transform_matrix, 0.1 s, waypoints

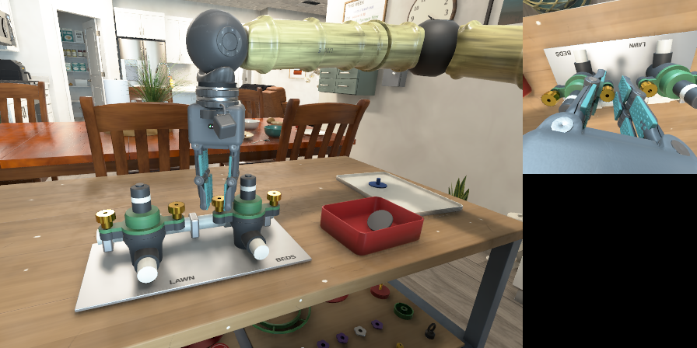R 636 229 919, 0 0 -100, 57 82 0, 24. Camera 221 424 1105, 79 -53 -31, -55 -83 4
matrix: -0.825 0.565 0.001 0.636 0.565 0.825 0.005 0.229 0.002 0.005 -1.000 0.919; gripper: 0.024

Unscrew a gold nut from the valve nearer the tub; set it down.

matrix: -1.000 0.030 -0.002 0.632 0.030 1.000 0.002 0.221 0.002 0.002 -1.000 0.919; gripper: 0.035
